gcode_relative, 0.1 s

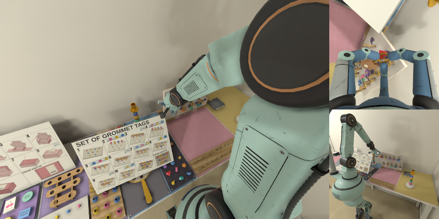R 478 -53 1069, 58 -8 -81, 81 6 58, 21, tips 0 -20 132, 16 9 132, -16 9 132. Base. Head -25 47. Camera 41 176 1562, 62 -29 -73, -42 -91 0

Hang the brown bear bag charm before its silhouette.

G91 G1 X-3.8 Y-10.8 Z-9.8 A3.6 B-3.5 C-2.0 S6.6
